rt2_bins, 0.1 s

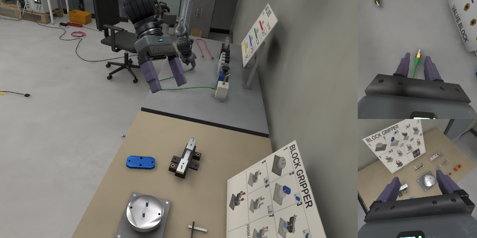R 414 -508 1240, 64 -31 -70, -26 -95 18, 94. L 169 403 866, 12 61 -79, 98 -19 0, 38. Base. Camera 625 -1010 1556, -25 75 -62, 90 41 13

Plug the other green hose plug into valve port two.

0 128 128 128 128 128 128 0 127 129 123 128 128 129 152 128 128 128
